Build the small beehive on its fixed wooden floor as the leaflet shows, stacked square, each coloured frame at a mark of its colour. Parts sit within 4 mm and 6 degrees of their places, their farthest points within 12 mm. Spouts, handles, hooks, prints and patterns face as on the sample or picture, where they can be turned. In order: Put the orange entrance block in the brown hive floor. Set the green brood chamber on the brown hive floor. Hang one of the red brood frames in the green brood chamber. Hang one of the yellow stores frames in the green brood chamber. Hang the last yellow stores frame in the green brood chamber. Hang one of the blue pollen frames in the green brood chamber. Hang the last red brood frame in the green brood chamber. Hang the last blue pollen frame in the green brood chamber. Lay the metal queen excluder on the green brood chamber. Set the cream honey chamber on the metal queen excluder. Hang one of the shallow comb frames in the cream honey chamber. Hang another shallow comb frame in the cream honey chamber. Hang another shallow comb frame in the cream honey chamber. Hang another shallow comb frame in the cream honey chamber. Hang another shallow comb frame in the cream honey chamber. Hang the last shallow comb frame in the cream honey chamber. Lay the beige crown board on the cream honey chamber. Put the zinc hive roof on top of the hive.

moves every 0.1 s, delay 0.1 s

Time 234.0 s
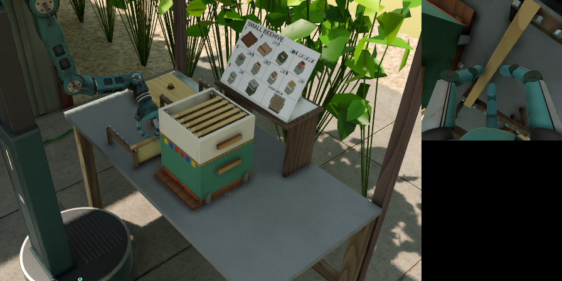C537 R439813670514598483439522576036t500474653i523513652m477513653e364743663

R500502500
hold
Rt500506500i496498500m505497500
hold
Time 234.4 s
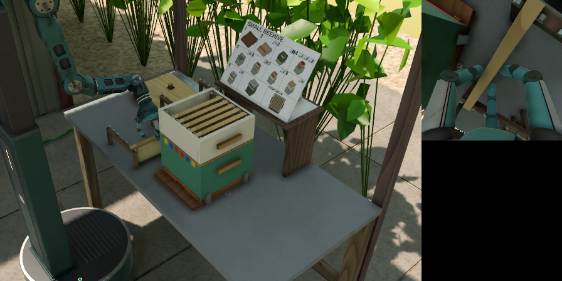C537 R439814670514598483439522576036t500473653i523513652m477513653e364743664

Rt500501500
Rt500502499m501499500
Rt500511496i491495496m510494495
Rt500520492i481489490m520488489
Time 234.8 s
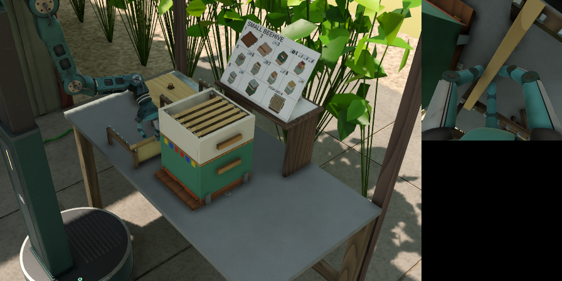C537 R439814670514598483439522577030t500475653i520511652m481511653e365743664

Rt500525488i475486484m526485483
Ri479488486
Rt500524488i483490488m518489487
Rt500523489i485492490m516491489
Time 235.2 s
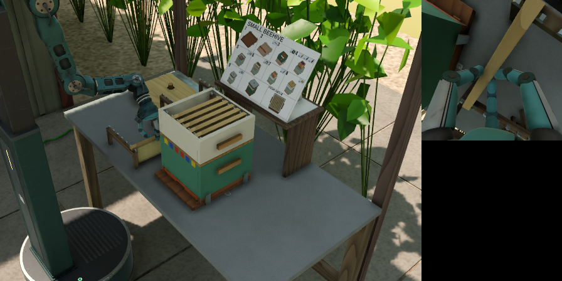C537 R439815670514598483439522576018t500475653i512507649m488507649e364743664

Ri486492491m515491490
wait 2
R500496500
R499491501
R498482502
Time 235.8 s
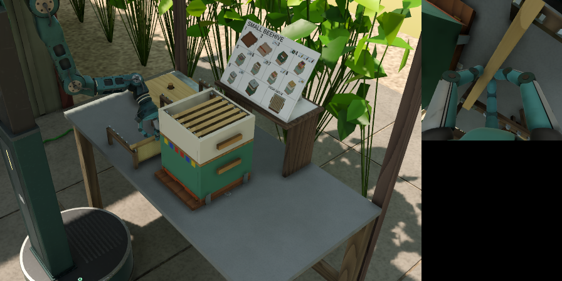C537 R439814670514598483439522576018t500475653i512507649m488507649e364743663

R497473503499500500500
R497461504
R497453504
R499448503
